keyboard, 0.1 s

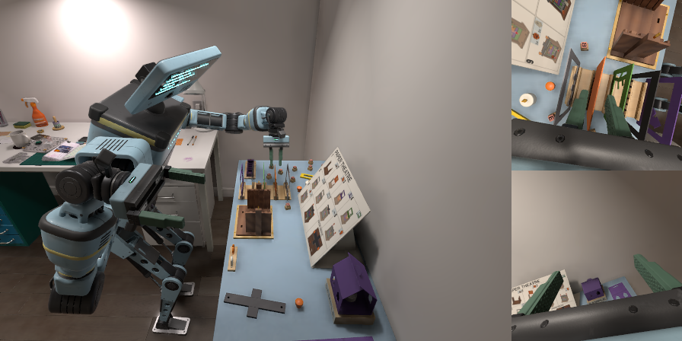R -126 314 406, 99 9 -14, -15 8 -99, 110. L 88 617 1050, 0 94 -35, -100 1 1, 27. Base. Camera 778, 0 53 85, 100 0 0

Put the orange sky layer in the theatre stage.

L> f8 s1 x11
